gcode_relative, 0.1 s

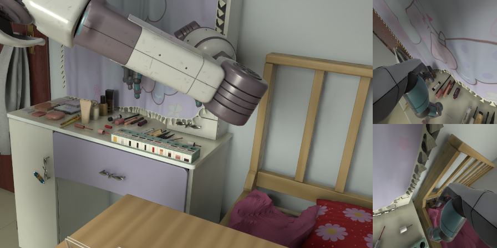R 723 -318 189, -2 6 -100, 70 -71 -6, 44, tips 19 14 150, 21 102 151, 9 54 93. L 720 24 170, 15 5 -99, -53 -84 -13, 44, tips 20 -14 150, 22 -103 151, 9 -55 93. Base. Camera -440 -879 551, 82 46 -33, 51 -86 8

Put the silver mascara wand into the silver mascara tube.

T1 G91 G1 X0.0 Y0.0 Z0.0 A0.0 B0.0 C0.0 S44.2
T2 G91 G1 X7.0 Y-6.5 Z-21.5 A-0.3 B-0.5 C2.6 S44.1
